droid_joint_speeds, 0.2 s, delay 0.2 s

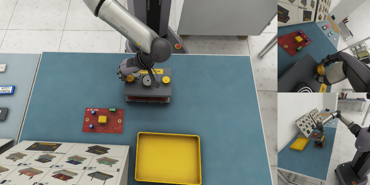R joints 142 57 30 100 -85 -107 150, 413 -379 123, 0 0 -100, -57 -82 0, 24, tips 13 21 104, 20 57 106, 5 57 105, -9 34 55. Torso joints 622. Base. Camera 717 -472 775, -34 13 -93, 47 88 -5

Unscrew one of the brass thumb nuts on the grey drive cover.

[0.07, 0.01, -0.05, 0.09, -0.10, 0.07, -0.17, 0.91, 0.002, 0.023, -0.006, -0.001, -0.031, -0.006, -0.003, 0.000, -0.005, 0.000, 0.000, 0.000, 0.000, 0.000, 0.000, 0.00]
